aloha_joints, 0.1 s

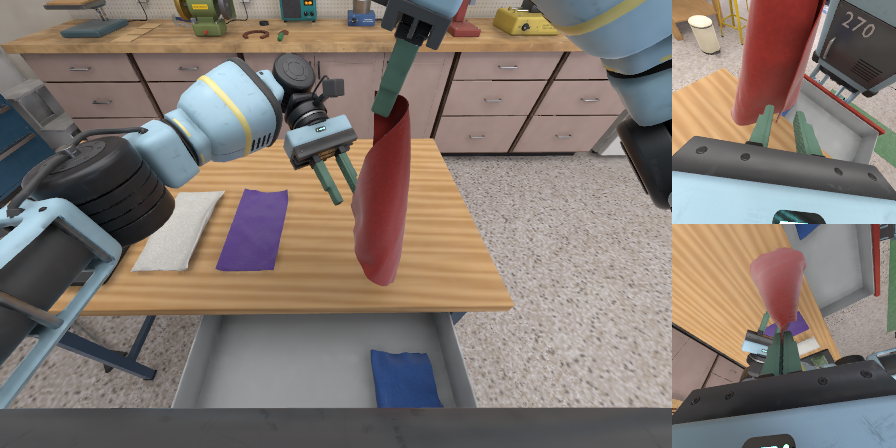R joints 118 17 -51 92 96 -115 -173, 460 -54 1232, 9 24 -97, -95 31 -1, 2. L joints 108 5 -80 45 137 -107 -97, 492 -18 1068, -71 -45 -54, -54 84 0, 29. Torso joints 446. Base. Head 0 49. Camera 169 0 1356, 66 0 -75, 0 -100 0
[1.887, 0.081, -1.400, 0.784, 2.400, -1.869, -1.685, 0.26, 2.054, 0.301, -0.895, 1.607, 1.678, -2.012, -3.023, 0.02, 0.446, 0.000, 0.000, 0.000, -0.001, 0.849]

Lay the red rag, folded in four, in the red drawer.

[1.878, 0.106, -1.426, 0.855, 2.421, -1.821, -1.670, 0.26, 2.051, 0.302, -0.896, 1.608, 1.678, -2.012, -3.024, 0.00, 0.446, 0.000, 0.000, 0.000, -0.001, 0.849]
